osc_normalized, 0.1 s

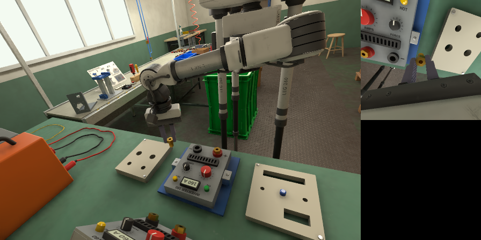R 655 -169 114, 0 0 -100, 50 -86 0, 21. Camera 1027 161 468, -70 -51 -50, -49 85 -17

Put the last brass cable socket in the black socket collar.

[-0.053, 0.087, -0.003, -0.001, 0.000, 0.224, 1.00]
